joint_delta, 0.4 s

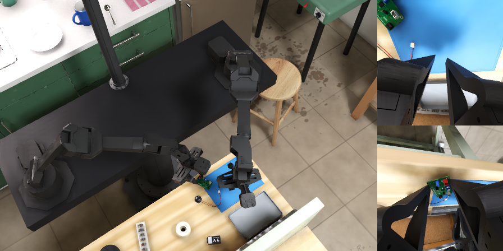R joints 62 38 71 -24 48 49, 396 28 22, 46 21 -86, -42 91 0, 34. L joints 37 49 43 5 88 16, 501 115 39, -5 -6 -100, 36 93 -8, 19. Camera 821 -232 1362, -42 23 -88, 55 83 -4

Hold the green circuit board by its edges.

R490493522539454418496
